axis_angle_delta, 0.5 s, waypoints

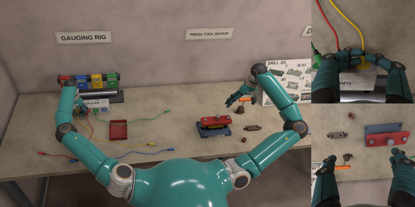R 445 -425 1065, 9 1 -100, 3 100 2, 126, tips 0 -75 146, 12 74 147, -12 74 147. L 630 466 877, 3 0 -100, 4 100 0, 4, tips 0 12 129, 12 -8 130, -12 -10 131. Base. Camera -365 215 1923, 70 -15 -70, -16 -99 5

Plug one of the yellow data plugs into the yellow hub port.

right position: 0.0 0.0 0.0
left gripper: 2.3; thumb: 0.0 0.9 0.1; index: 0.0 -1.1 0.0; middle: 0.0 -0.9 -0.1
